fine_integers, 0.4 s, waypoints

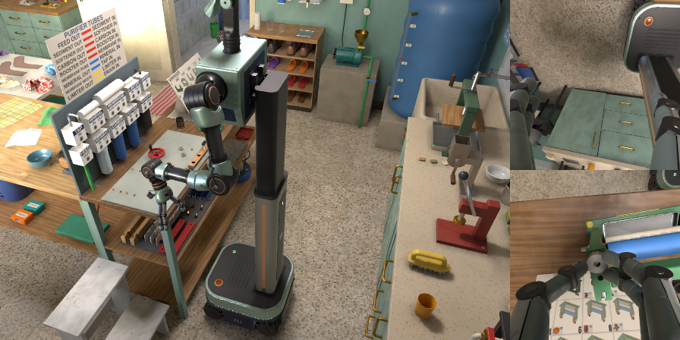R 400 -720 238, 0 0 -100, 2 100 0, 16, tips 0 -17 145, 12 16 146, -12 16 146. L 223 311 77, -36 17 -92, -5 -99 -16, 126, tips 0 75 145, 12 -74 147, -12 -74 147. Base. Camera -515 1336 1293, 26 -74 -62, -94 -33 -1
39974,-71996,23786,260,31405,71,1585,0,-1687,14544,1151,1611,14642,-1152,1604,14618,22336,31115,7698,-29218,331,5560,12610,0,7513,14545,1151,-7408,14653,-1152,-7408,14653,0,0,0

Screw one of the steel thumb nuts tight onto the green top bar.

40073,-71970,23068,-8207,30268,8,1669,0,-1783,14522,1152,1657,14641,-1151,1650,14634,22364,31115,7687,-29215,330,5555,12610,0,7515,14544,1151,-7410,14652,-1151,-7410,14652,13,-9,-2
